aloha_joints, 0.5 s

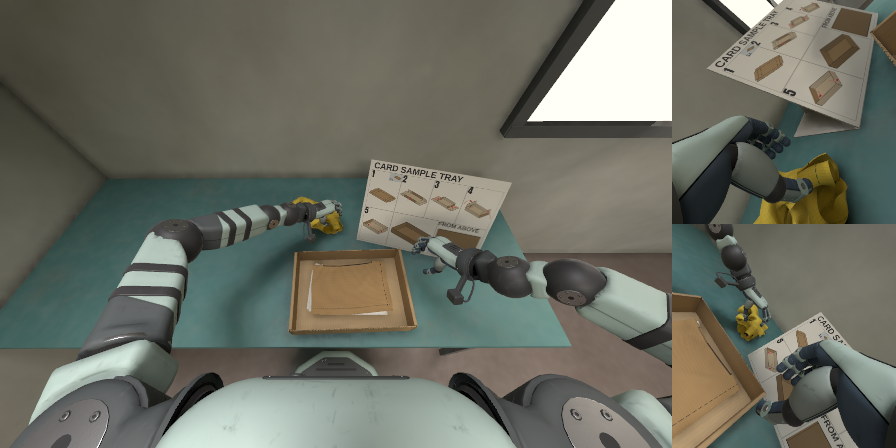R joints 74 91 95 144 34 21 -69, 379 -217 1024, 10 23 -97, 92 35 18, 40, tips 13 13 105, 17 66 106, 3 65 105, -11 66 103. L joints 75 23 67 67 1 -5 -96, 612 9 886, 20 -28 -94, -56 76 -35, 46, tips 13 -11 105, 18 -69 105, 3 -71 105, -11 -71 102. Torso joints 826. Base. Head 0 55. Camera 128 -2 1548, 57 0 -82, 0 -100 0
[1.316, 0.406, 1.167, 1.177, 0.021, -0.089, -1.667, 0.57, 0.013, -0.011, 0.105, 0.018, -0.069, 0.105, 0.003, -0.071, 0.105, -0.011, -0.071, 0.102, 1.296, 1.595, 1.652, 2.519, 0.601, 0.370, -1.210, 0.50, 0.013, 0.013, 0.105, 0.017, 0.066, 0.106, 0.003, 0.065, 0.105, -0.011, 0.066, 0.103, 0.826, 0.000, 0.000, 0.000, 0.000, 0.959]

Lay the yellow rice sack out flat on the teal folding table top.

[1.165, 0.211, 1.142, 0.773, -0.069, -0.275, -1.687, 0.62, 0.013, -0.008, 0.105, 0.018, -0.071, 0.105, 0.003, -0.071, 0.105, -0.011, -0.071, 0.102, 1.296, 1.598, 1.652, 2.521, 0.599, 0.370, -1.211, 0.50, 0.013, 0.013, 0.105, 0.017, 0.066, 0.106, 0.003, 0.065, 0.105, -0.011, 0.067, 0.103, 0.826, 0.000, 0.000, 0.000, 0.000, 0.959]
